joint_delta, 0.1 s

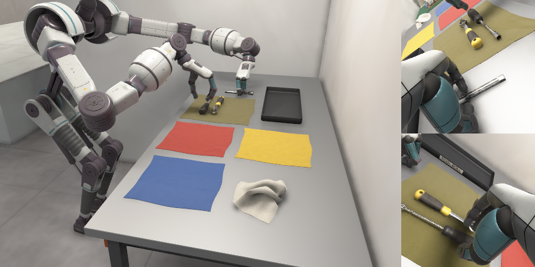R joints 83 36 -52 120 35 -98 58, 705 -80 934, 0 0 -100, 100 2 0, 38, tips 21 29 153, 30 87 155, 6 87 154. L joints 105 38 -79 67 113 -71 -69, 849 191 859, 0 -1 -100, 0 100 -1, 13, tips 24 -35 133, 26 -82 135, 8 -54 93. Torso joints 406. Base. Camera 1040 -1446 1435, -22 87 -44, 97 24 0

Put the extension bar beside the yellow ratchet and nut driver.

R490527515524514499497503t500499500i500501500m500502500 L500500500499499500499500i499500501m500500500 B500500500
